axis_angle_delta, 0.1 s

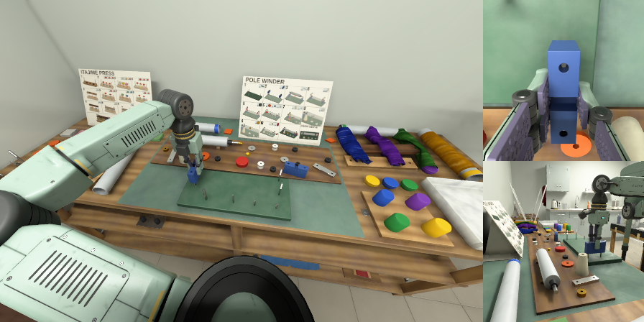R 642 189 87, 0 0 -100, 12 99 0, 23. Base. Head 2 45. Camera 237 3 530, 71 2 -71, 3 -100 0

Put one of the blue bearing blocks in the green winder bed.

position: 0.1 0.0 -1.8; gripper: 0.0
base: 0.0 0.0 0.0
